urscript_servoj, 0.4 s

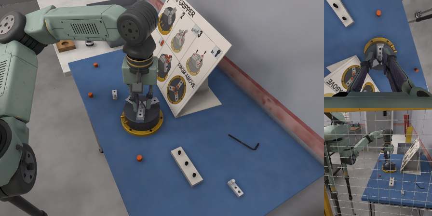R joints -74 107 63 118 62 104 68, 587 67 128, 0 0 -100, -87 50 0, 22. Torso joints 592. Camera 419 -334 601, 33 57 -75, 88 -47 4
servoj([-1.2959, 1.8633, 1.1017, 2.0649, 1.0772, 1.8142, 1.1894])
rq_move(209)
set_torso([0.592])

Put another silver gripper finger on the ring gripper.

servoj([-1.0469, 1.9861, 1.2028, 1.9454, 1.0460, 1.7357, 0.9115])
rq_move(162)
